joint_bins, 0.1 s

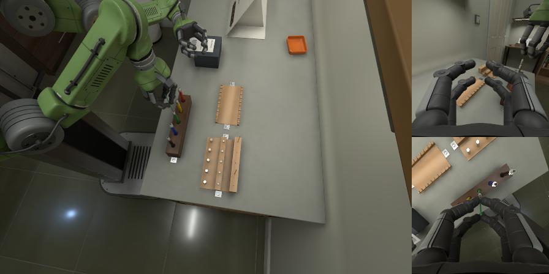R joints -42 -26 81 61 107 153 -78, 388 31 197, 11 -9 -99, -62 -78 0, 0, tips 19 -7 147, 18 8 147, -18 7 146, -18 -7 146. L joints 45 -15 58 33 135 -132 34, 477 251 190, 49 -87 0, -87 -49 0, 18, tips 18 17 147, 18 -17 147, -18 -17 147, -18 17 146. Torso joints 776. Base. Camera 561 -295 716, -7 37 -93, 100 6 -5

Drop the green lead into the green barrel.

128 126 127 127 135 119 135 1 128 128 128 128 128 128 128 128 128 128 128 128 128 127 129 129 128 128 129 35 128 128 128 128 128 128 128 128 128 128 128 128 126 128 128 128
